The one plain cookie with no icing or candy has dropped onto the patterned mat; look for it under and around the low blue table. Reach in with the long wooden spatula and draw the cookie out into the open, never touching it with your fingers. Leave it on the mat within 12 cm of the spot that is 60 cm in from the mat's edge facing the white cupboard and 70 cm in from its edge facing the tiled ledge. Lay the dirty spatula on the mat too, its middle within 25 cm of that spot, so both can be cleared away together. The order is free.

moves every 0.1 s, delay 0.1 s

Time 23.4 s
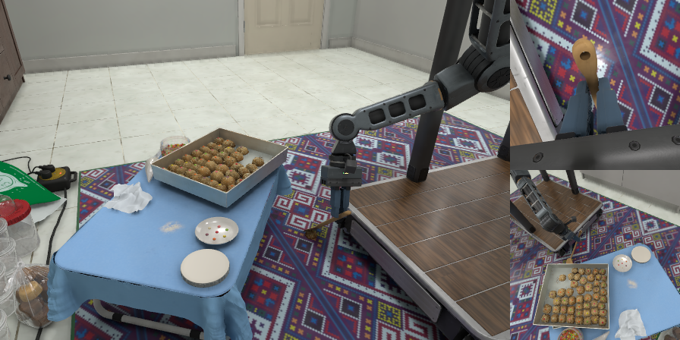C530 R558654446497592460402489482011e641561472

R511499467
R510499467499500500500
R510500466
R510500466499500500500
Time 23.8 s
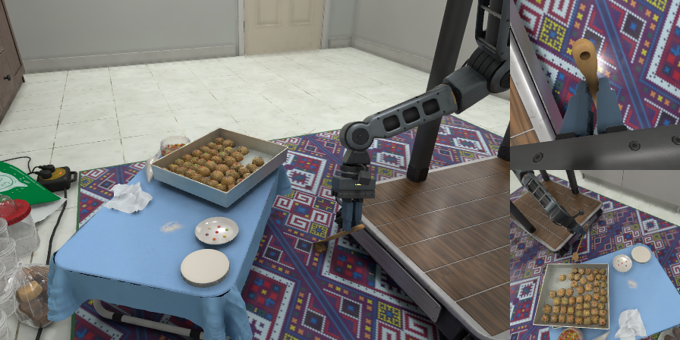C530 R562653431497591459402489482011e644561469

R510500466e503500496
R510500467499500500500
R510500469
R507500476
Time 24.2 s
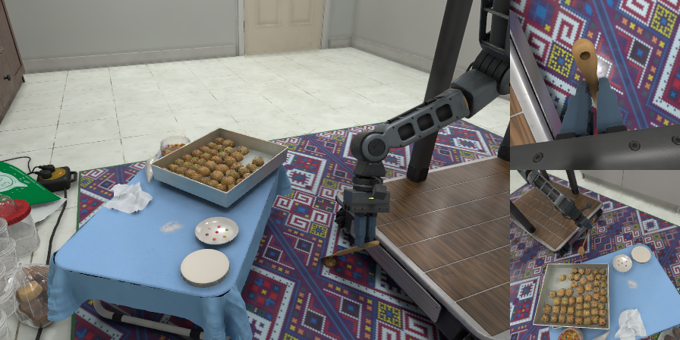C530 R567653416497591458402489483011e646561466

R504501485
R502501493
hold
R501500500499500499500
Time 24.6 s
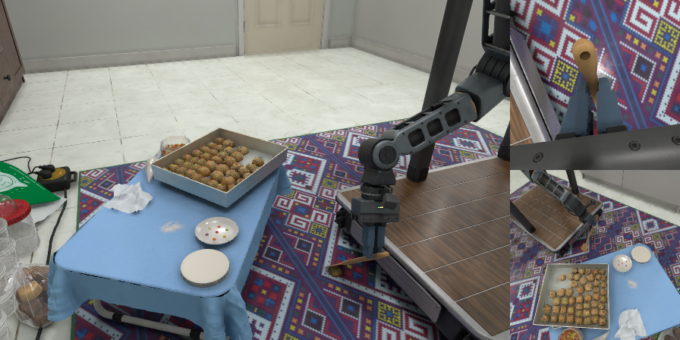C530 R569653409497591458402489483011e647562464

hold
R500501500
R500500500
R500496501
